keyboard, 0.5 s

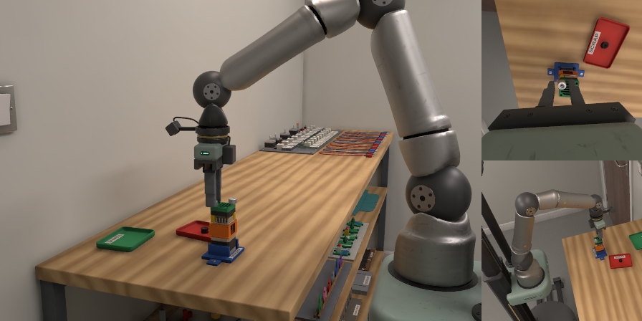R -57 286 1014, 0 100 0, 22 0 98, 28. Camera 414, 0 20 98, 100 0 0

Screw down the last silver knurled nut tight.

> q60
